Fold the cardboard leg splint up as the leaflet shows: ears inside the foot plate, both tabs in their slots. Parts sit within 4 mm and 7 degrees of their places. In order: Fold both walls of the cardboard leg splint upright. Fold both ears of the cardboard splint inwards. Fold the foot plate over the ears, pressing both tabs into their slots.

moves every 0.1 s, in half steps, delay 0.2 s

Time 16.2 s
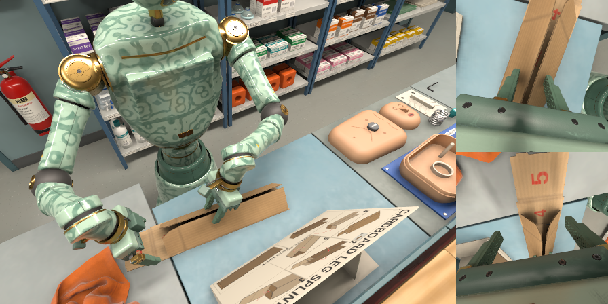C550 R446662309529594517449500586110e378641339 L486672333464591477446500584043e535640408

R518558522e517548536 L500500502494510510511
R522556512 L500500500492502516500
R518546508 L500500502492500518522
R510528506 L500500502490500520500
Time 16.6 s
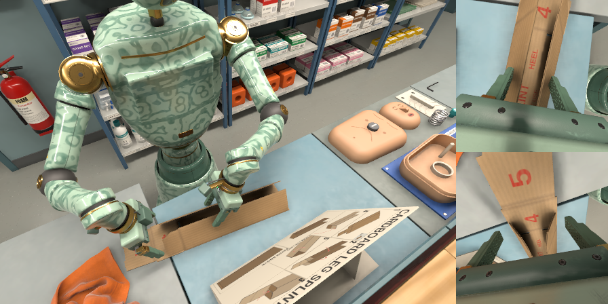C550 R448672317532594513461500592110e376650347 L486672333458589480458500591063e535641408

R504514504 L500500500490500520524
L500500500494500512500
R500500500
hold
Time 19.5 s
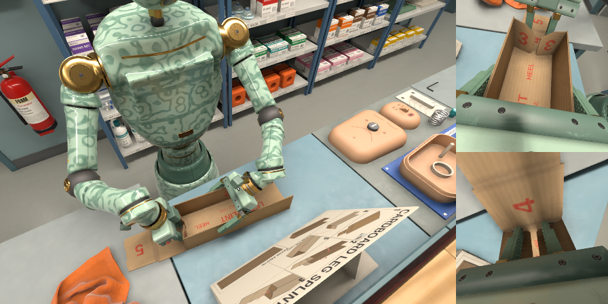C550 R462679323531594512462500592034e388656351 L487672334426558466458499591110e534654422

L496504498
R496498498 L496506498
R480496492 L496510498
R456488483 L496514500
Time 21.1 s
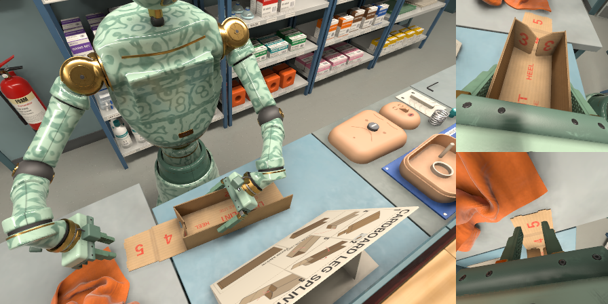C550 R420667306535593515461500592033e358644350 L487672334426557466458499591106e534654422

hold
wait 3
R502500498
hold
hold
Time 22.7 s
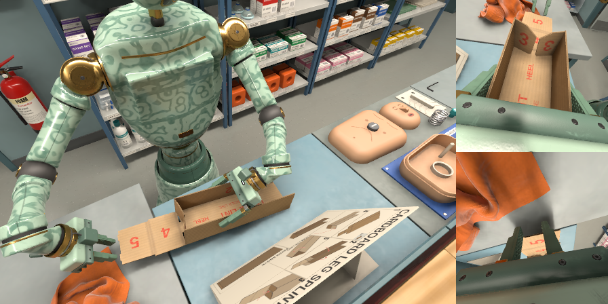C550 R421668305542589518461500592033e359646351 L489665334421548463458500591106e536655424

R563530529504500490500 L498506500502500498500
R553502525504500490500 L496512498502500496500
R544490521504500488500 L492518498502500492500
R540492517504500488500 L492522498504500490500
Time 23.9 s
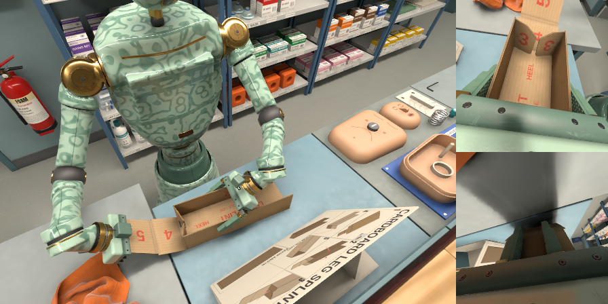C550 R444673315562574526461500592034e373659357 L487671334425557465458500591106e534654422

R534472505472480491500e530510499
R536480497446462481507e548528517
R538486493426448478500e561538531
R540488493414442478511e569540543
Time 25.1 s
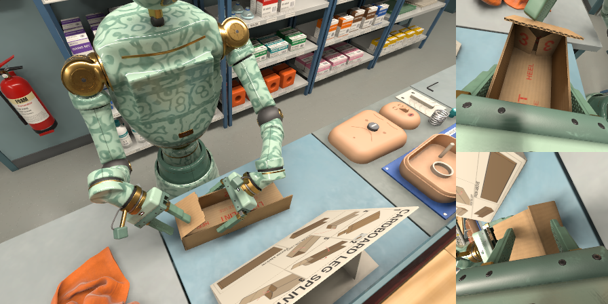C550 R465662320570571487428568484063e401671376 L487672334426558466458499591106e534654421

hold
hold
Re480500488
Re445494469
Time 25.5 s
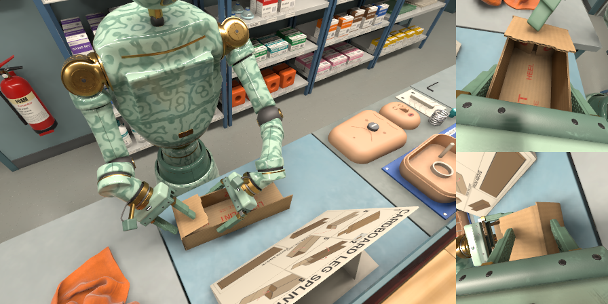C550 R467663322568571483428562469063e403672378 L487672334425557466458499591106e534654422

Re423486456
Re415476448
Re417468446
Re423460448
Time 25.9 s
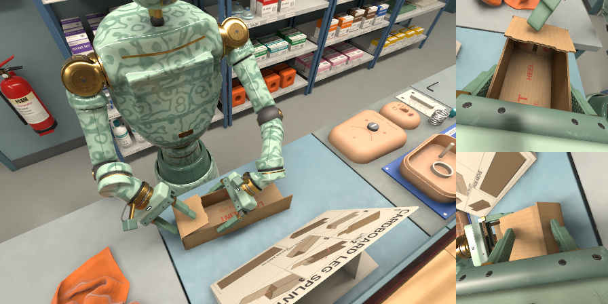C550 R468663322568571483428562469064e393671372 L487672334425557466458499591106e534654422

Re431454449
Re437450449
Re443446451
Re455452461
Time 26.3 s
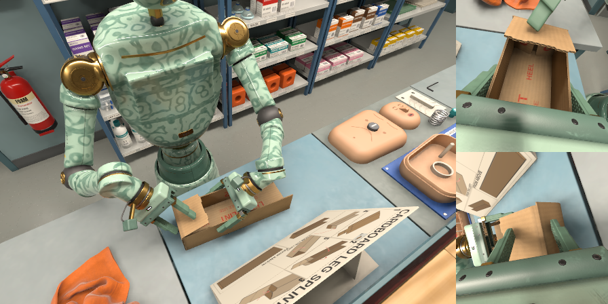C550 R468663322568571483428562469064e377662361 L487672334425557466458499591106e534654422

hold
R500504500500500502500
hold
hold
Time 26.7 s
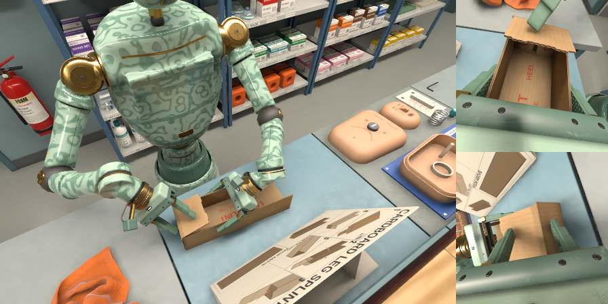C550 R468663322568571483428562469064e368654353 L487672334426557466458499591106e534654422

L496514500498500500510
R502504500496500508500 L496510500
R504504502494500514500 L496504500498500500500
R506502502492500518500 L496500500
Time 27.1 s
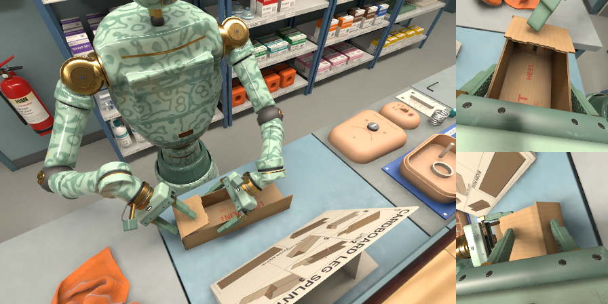C550 R468663322568572483427561469064e368653353 L487672334426558466458499591110e534654422

R506504504490498522497 L496498498
R506506504489498526500
R506510502489500530496
R506514500487500532500
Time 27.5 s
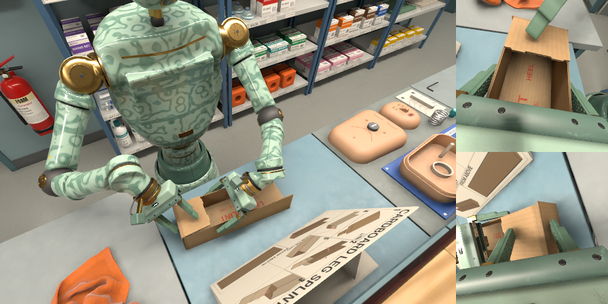C550 R469664322557579478419548465060e372651349 L487672334426558466458499591110e534654421

R506518498485500532494
R504524496487500530500 L498502500
R504528492490500524492 L498504500
R502528488494500514500 L498506500
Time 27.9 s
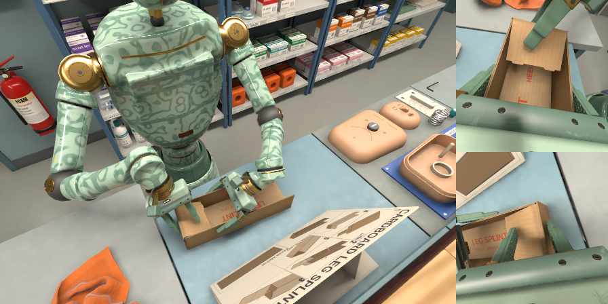C550 R469666322539587471412527462052e382648344 L487672334426558466458499591110e534654422

R500528488498498506490 L498510500
R496524488498500502488 L498514502
R496524490500500502487 L496516502
R494518488 L496516502
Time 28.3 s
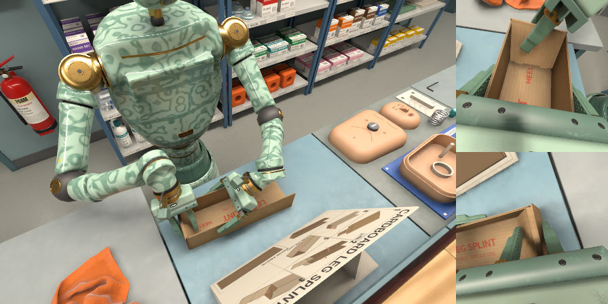C550 R469672320528590466409514461033e386648343 L487672333426558466458500591110e534654422

R498516492 L494516500
R498516490
R500516488
R502516492
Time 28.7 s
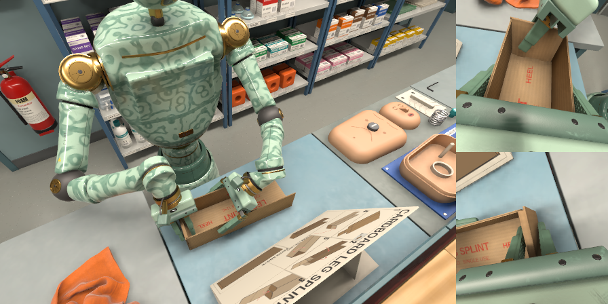C550 R468675318528590466409513461022e385649344 L487672334426558466457500590110e534654422

R502516496
R500516498
R498518498
hold
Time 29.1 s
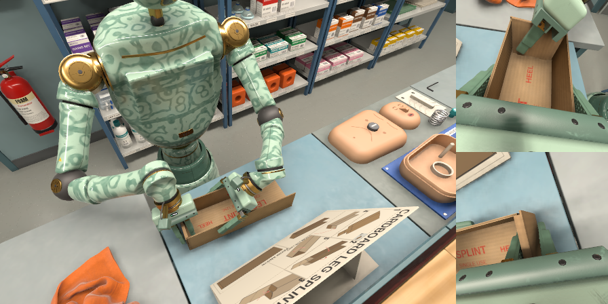C550 R469678317528590466409514461022e384649344 L487672334427559466457500590110e534654421

L494514500
hold
hold
R500510494490500506500e510510508
R498510494486500514500
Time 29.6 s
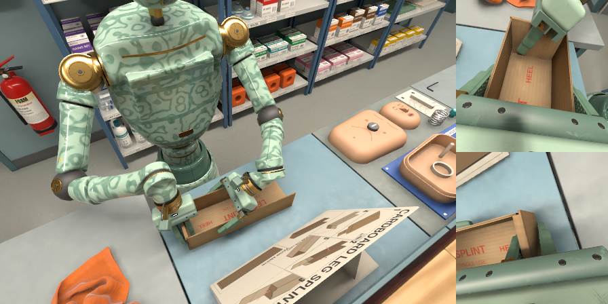C550 R469678317528591468409514461022e385649344 L487672334427559466457500590110e534654421

R496510494486500520500
R490512492484502524500
R484514488483504526500
R480514486481504526500
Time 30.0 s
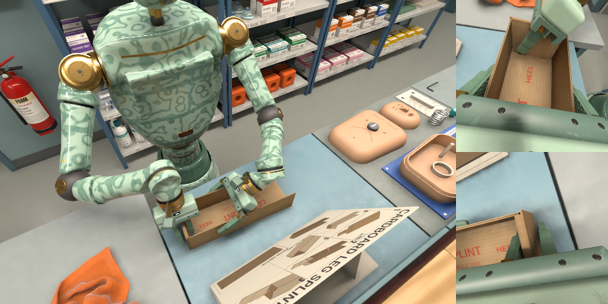C550 R468678317520592465409504459023e388649344 L487672334427559466457500591110e534654421

R478516486482504524500
R478518484484504522500
R480520486488504518500
R482522486488504516500
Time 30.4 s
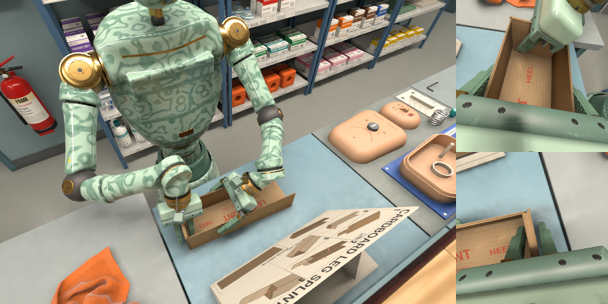C550 R467678317508591459409489459024e394648343 L487672334427559466458500591110e534654421

R482526486490504514500
R482530486490502512500
R482532486
R484532486494504504500
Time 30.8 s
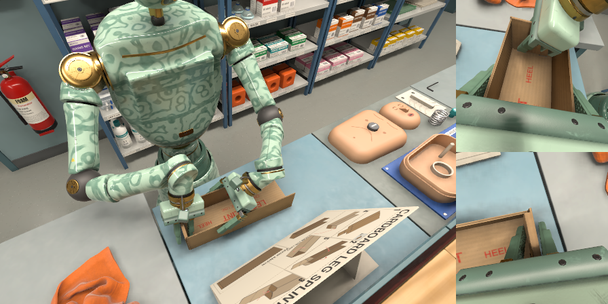C550 R466678316499589455411478460024e396648343 L487672334427559466458499591110e534654421

R488532488498504496500
R494534490500502488500
R498534492502502484500
R502532494502500480500
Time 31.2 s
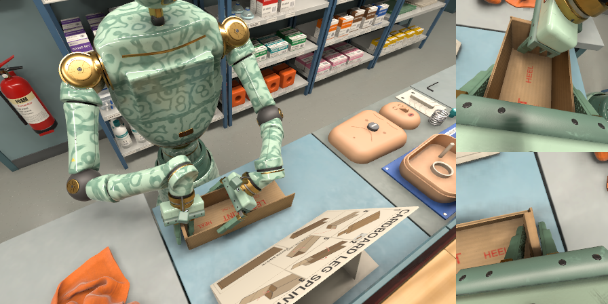C550 R466679316499590456410480461024e396648343 L487672334427559466458500591110e534654421

R500530492498498484500
hold
hold
R496524488 L500504498
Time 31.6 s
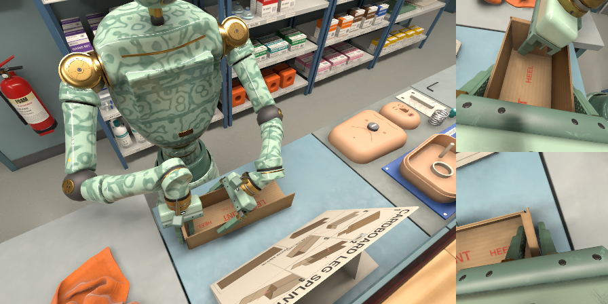C550 R467680317507592462408491462022e393648343 L487672334427559466458500591110e534654421

R498522488492498492500 L504494498
R498518488 L516482504
R496516488 L530470509
R496514490 L548454519
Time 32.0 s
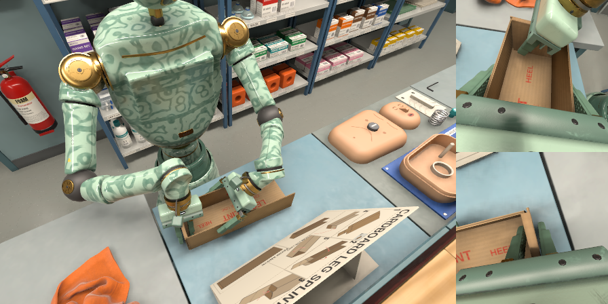C550 R467680317508592463408492462022e393648343 L487672334427559466457499590110e534654421

R498512494492496494505 L561440527
R502506496494498492500 L559438525
R502498498496498490505 L554436523502502498500
R502488498 L542452519506502486500
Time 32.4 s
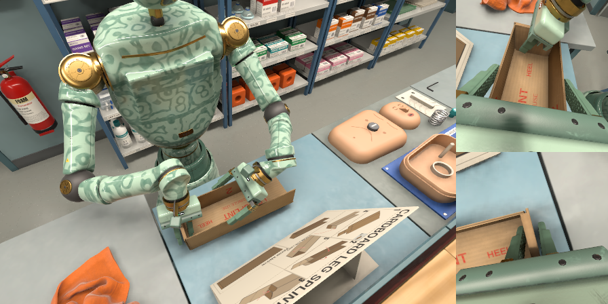C550 R467679316509592462408493461027e392648343 L495663337426558465457500590110e541651424

R502478500496500494504 L528472513511500474500
R498462508 L522482512515500468500
R494448516498500498507 L524480514515500466500
R490432522 L524480514513500468500e518448478
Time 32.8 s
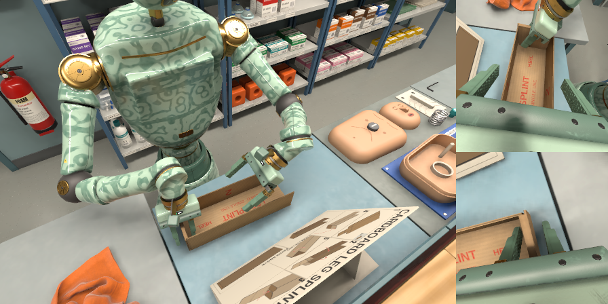C550 R467677316513591461408496461036e390648342 L504652341432566468458500591110e551642425

R482420524500500500530 L522484514513500470500e514454478
R470416511 L512490508510500482500
R460422493500500500518e463420461
R460436487 L500500500500500498500
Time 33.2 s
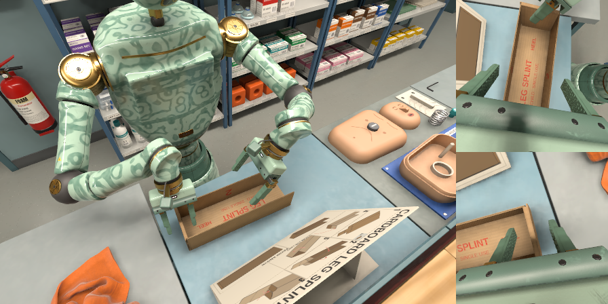C550 R465663321514591460408497461072e390641337 L509648344450583476458500591110e555630420

R466452489
R480476494
hold
hold
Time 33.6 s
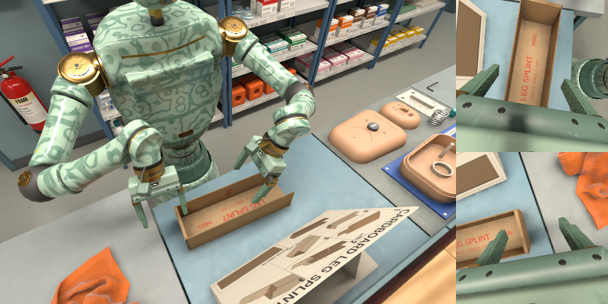C550 R457649319514590460408497461090e383627331 L510648344452585477457500590110e555629419

R500500500
hold
hold
hold
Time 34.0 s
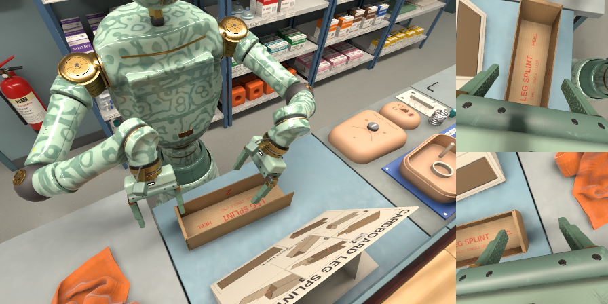C550 R456648318514591460408497461090e382626331 L510648344452585477457500590110e555629419

hold
hold
hold
hold
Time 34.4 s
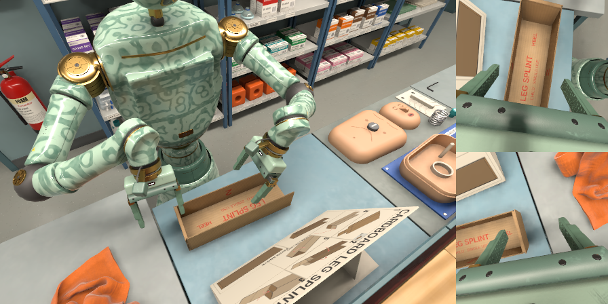C550 R456648318514591460408497461090e382626331 L510648344452585477457500590110e555629419

hold
hold
hold
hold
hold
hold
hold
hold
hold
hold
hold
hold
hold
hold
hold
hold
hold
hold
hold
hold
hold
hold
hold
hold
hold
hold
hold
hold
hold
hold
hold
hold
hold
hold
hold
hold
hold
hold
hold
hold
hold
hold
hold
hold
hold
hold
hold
L500498502
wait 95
done
